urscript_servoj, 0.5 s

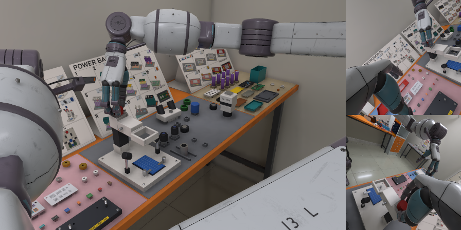R joints 111 7 -74 51 110 -86 -77, 831 127 189, 1 1 -100, -48 88 1, 33, tips 22 31 153, 30 86 154, 6 84 154. L joints 98 75 -65 107 79 -60 12, 726 419 224, 0 0 -100, -94 34 0, 119, tips 22 14 152, 30 -130 154, 6 -130 154. Torso joints 406. Base. Camera 129 645 608, 59 -66 -47, -75 -66 -2
servoj([1.9290, 0.1243, -1.2952, 0.8942, 1.9159, -1.4960, -1.3391]) # right
rq_move(184) # right
set_thumb([0.022, 0.031, 0.153]) # right
set_index([0.030, 0.086, 0.154]) # right
set_middle([0.006, 0.084, 0.154]) # right
servoj([1.7172, 1.3149, -1.1297, 1.8623, 1.3801, -1.0440, 0.2079]) # left
rq_move(0) # left
set_thumb([0.022, 0.014, 0.152]) # left
set_index([0.030, -0.130, 0.154]) # left
set_middle([0.006, -0.130, 0.154]) # left
set_torso([0.406])
set_base([0.000, 0.000, 0.0000])

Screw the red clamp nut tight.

servoj([1.9255, 0.2319, -1.3432, 1.0984, 1.8547, -1.2585, -0.9511]) # right
rq_move(217) # right
set_thumb([0.023, 0.046, 0.150]) # right
set_index([0.030, 0.078, 0.152]) # right
set_middle([0.006, 0.078, 0.153]) # right
servoj([1.7153, 1.3164, -1.1301, 1.8624, 1.3814, -1.0410, 0.2069]) # left
set_base([0.000, 0.000, -0.0004])
